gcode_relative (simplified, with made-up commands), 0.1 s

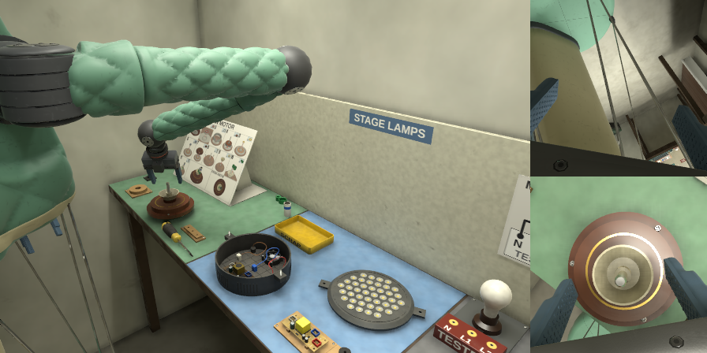R 579 27 131, 31 16 -94, 47 -88 0, 84. L 244 278 -8, -16 -65 -74, 51 -70 50, 110. Base. Camera -295 -895 679, 79 46 -41, 50 -87 -2

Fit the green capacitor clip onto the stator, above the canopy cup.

T1 G91 G1 X-0.3 Y0.2 Z8.5
